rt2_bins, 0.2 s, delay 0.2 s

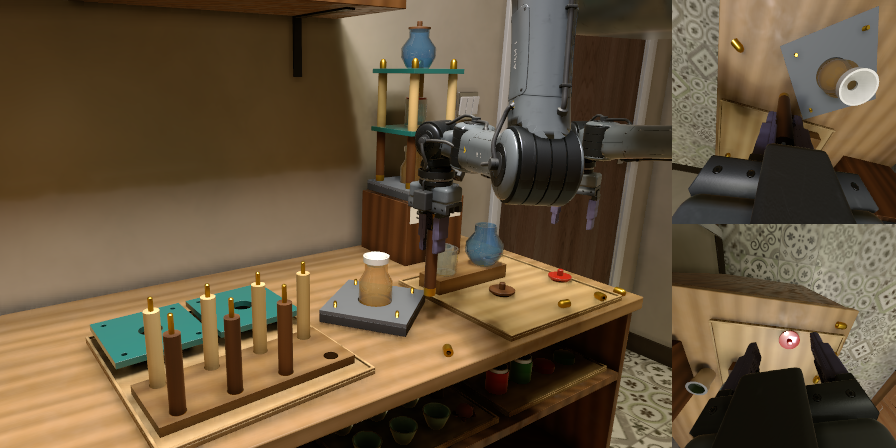R 300 -300 943, 0 0 -100, -95 -31 0, 72. L 291 171 964, 0 0 -100, 99 12 0, 23. Base. Camera -466 886 1292, 81 -52 -27, -54 -84 1

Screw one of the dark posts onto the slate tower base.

0 128 128 128 128 128 128 60 144 124 130 128 128 208 254 128 128 128
